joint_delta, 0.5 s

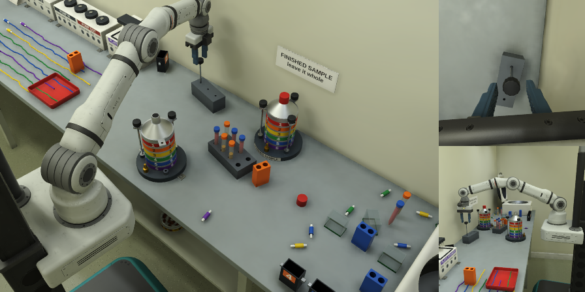R joints -22 61 45 0 75 -80, 738 280 180, 0 1 -100, 98 21 0, 44. Torso joints 531. Base. Camera -170 -842 1203, 46 51 -72, 75 -67 0

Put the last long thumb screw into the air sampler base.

R499500511496487502456 B500500500
